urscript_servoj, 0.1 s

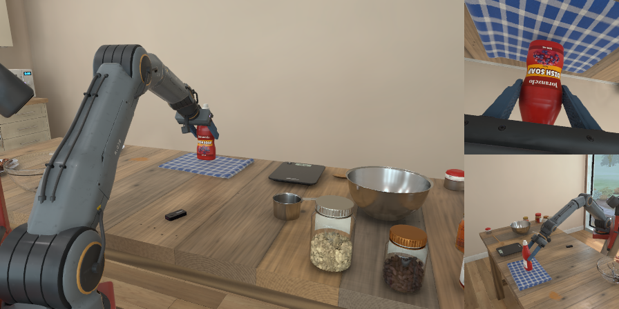R joints -60 42 68 -22 22 28, 574 782 127, 50 58 -64, -75 66 1, 77. Torso joints 520. Camera 158 -566 435, 35 90 -27, 93 -37 -1
servoj([-1.0433, 0.7298, 1.1864, -0.3814, 0.3810, 0.4884])
rq_move(102)
set_torso([0.520])

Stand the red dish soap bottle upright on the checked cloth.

servoj([-1.0411, 0.7466, 1.2001, -0.4255, 0.3323, 0.5104])
rq_move(122)
